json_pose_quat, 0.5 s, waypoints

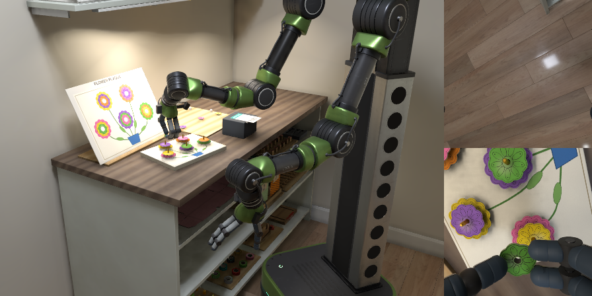R 613 -237 895, 1 -8 -100, -22 97 -8, 16, tips 0 -17 129, 12 16 130, -12 17 130. L 566 327 765, 32 -11 -94, -95 -7 -31, 126, tips 0 75 145, 12 -74 147, -12 -74 147. Base. Camera 1011 1373 1538, -33 -86 -39, -94 35 1
{"right": {"position": [0.613, -0.237, 0.895], "rotation": [0.001, -0.110, 0.993, -0.039], "gripper": 0.016, "thumb": [0.000, -0.017, 0.129], "index": [0.012, 0.016, 0.130], "middle": [-0.012, 0.017, 0.130]}, "left": {"position": [0.566, 0.327, 0.765], "rotation": [0.071, -0.716, 0.677, -0.157], "gripper": 0.126, "thumb": [0.000, 0.075, 0.145], "index": [0.012, -0.074, 0.147], "middle": [-0.012, -0.074, 0.147]}, "base": [0.000, 0.000, 0.000]}

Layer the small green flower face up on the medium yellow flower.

{"right": {"position": [0.625, -0.220, 0.888], "rotation": [0.004, -0.106, 0.994, -0.040], "gripper": 0.002, "thumb": [0.000, -0.013, 0.127], "index": [0.012, 0.014, 0.129], "middle": [-0.012, 0.014, 0.129]}}
